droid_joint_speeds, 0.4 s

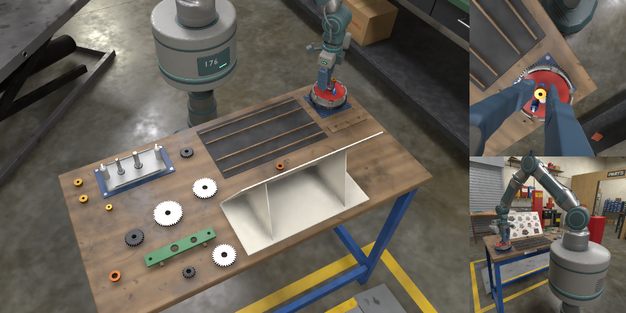R joints -27 42 101 0 37 -4, 534 254 87, 0 1 -100, -50 87 0, 24. Torso joints 274. Base. Camera 1384 -624 1084, -55 32 -77, 52 86 -1

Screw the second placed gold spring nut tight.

[0.02, -0.03, 0.07, -0.01, -0.04, -2.20, 0.74, 0.000, 0.000, 0.000, 0.000]
